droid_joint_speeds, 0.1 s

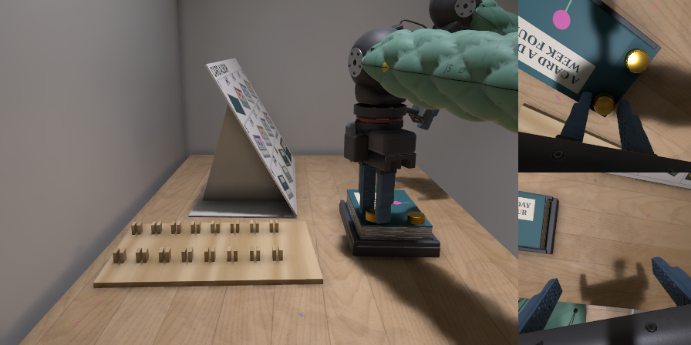R joints -13 10 -1 135 7 -101 166, 505 -281 963, 34 -3 -94, 34 -93 15, 110. L joints 37 26 -69 103 44 -93 88, 608 -5 863, -1 0 -100, -36 93 0, 32. Torso joints 913. Base. Camera 732 635 1092, 6 -96 -26, -100 -6 -1

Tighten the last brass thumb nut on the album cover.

[0.00, 0.00, 0.00, 0.00, 0.00, 0.00, 0.00, 0.00, -0.39, -0.17, 0.50, 0.00, -0.35, -0.28, 1.77, 0.71, -0.001, 0.000, 0.000, 0.00]
